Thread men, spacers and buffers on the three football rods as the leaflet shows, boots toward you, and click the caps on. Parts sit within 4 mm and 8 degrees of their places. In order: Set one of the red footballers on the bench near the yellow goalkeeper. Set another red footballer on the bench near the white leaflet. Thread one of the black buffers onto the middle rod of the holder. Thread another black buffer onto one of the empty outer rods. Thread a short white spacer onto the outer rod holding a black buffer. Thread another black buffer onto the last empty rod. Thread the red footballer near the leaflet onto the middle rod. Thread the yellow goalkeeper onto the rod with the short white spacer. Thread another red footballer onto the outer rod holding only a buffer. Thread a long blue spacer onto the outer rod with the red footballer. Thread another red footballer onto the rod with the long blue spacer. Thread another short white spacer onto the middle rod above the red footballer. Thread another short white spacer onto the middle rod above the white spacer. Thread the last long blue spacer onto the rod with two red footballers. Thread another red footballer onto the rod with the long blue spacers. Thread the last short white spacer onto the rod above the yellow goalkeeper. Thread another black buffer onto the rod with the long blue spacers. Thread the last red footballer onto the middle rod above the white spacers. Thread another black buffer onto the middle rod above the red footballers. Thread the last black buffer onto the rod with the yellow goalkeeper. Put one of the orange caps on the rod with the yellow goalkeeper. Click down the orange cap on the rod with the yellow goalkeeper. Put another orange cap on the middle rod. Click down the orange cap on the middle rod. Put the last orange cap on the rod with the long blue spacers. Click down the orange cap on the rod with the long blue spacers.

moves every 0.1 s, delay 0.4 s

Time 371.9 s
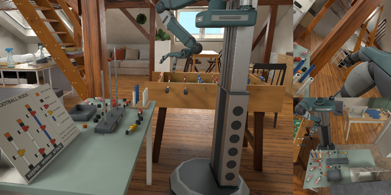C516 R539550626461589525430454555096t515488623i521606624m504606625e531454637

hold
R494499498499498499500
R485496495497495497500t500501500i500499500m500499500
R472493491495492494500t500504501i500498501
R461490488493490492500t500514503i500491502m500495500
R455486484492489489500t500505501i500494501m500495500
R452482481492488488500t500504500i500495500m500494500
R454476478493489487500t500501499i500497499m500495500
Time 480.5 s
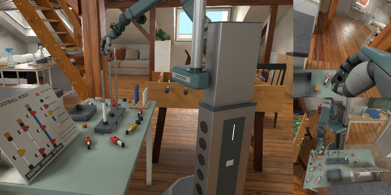C516 R440519598481596480426500567019t515529624i521564625m504563626e552436560

R519490482500498499500
R514503487500498499500
R507513493t501511497i500493498m500496498
R502516497
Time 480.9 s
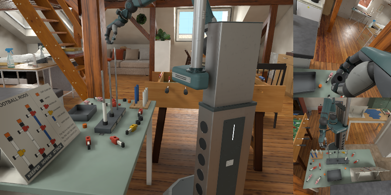C516 R451503588482596479424500565019t515529624i521564625m504563626e566429554

R500511499
hold
hold
hold
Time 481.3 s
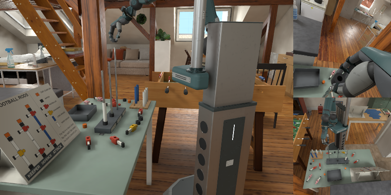C516 R456505584483596479422500563020t515529624i521564625m504563626e569429552

hold
R500502500
R500504500
R500505500
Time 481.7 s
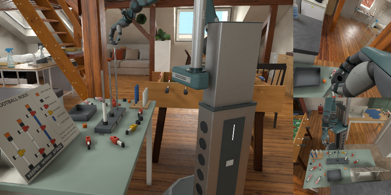C516 R456506584483596478422500563020t515529624i521564625m504563625e568429552

R500505500
R500505500
R500505500
R500505500
R500505500
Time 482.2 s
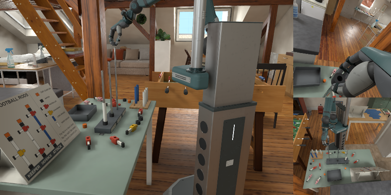C516 R455508584483596478422501563020t515529624i521564625m504563625e568429552

R500505500
R500505500
R500505500
R500504500
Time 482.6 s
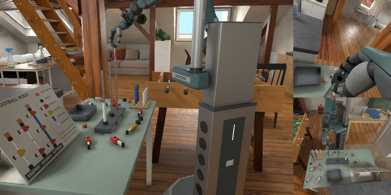C516 R455510584483596478422500563020t515529624i521564625m504563625e567429553

R500503500
hold
hold
hold
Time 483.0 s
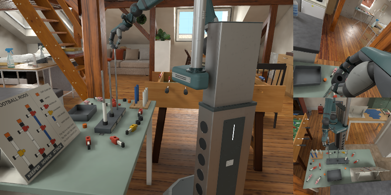C516 R455512584483596478422500563020t515529624i521564625m504563625e566429553

R501509500499502501500
R501520501497504503500
R501532501495508505500
R501539502493510507500
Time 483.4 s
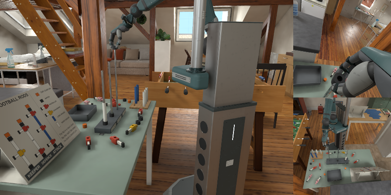C516 R455513584483596478422500563020t515529624i521564625m504563625e566429553

R502546501494510507500
R501550501495507505500
R501553501497504503500
R500555501t501512497m501496499
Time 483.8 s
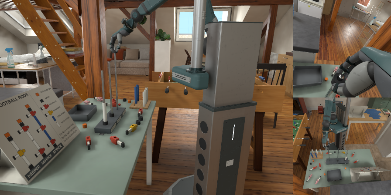C516 R455522584476594475428500569020t515529624i521564625m504563625e563431554

R500556501i500492498
R500556501
R500556501
R500556500
